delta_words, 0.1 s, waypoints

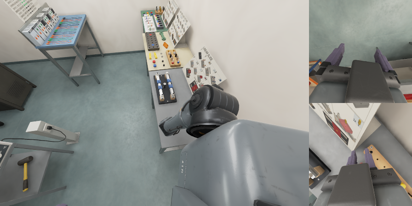R 415 699 470, 20 88 42, 91 0 -42, 27. L -469 705 -243, 0 100 0, 22 0 98, 94. Base. Head -77 60. Camera 1673, 0 87 50, 100 0 0

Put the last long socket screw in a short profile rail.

R right 16 near 10 ccw 1 L right 0 B500500500 E500500
